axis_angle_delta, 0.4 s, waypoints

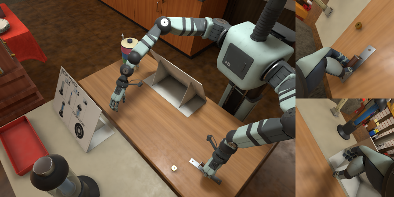R 666 -201 144, 1 -1 -100, 86 51 0, 56, tips 12 5 105, 18 73 106, 3 73 105, -11 74 103. L 424 279 50, -24 -10 -96, -91 -32 26, 13, tips 13 -23 105, 18 -48 106, 3 -49 105, -11 -48 103. Base. Camera 853 419 979, -32 -55 -77, -88 48 2

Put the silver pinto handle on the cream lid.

right position: 0.0 0.0 0.0; rotation: 0.14 0.50 -0.85 0.1; gripper: 5.6; thumb: 0.0 0.0 0.0; index: 0.0 0.0 0.0; middle: 0.0 0.0 0.0; ring: 0.0 0.0 0.0
left position: 0.1 0.0 2.6; gripper: 0.0; thumb: 0.2 -1.9 -0.6; index: -0.1 1.1 -0.4; middle: 0.0 0.4 -0.1; ring: 0.0 0.3 -0.1
base: 0.0 0.0 0.0
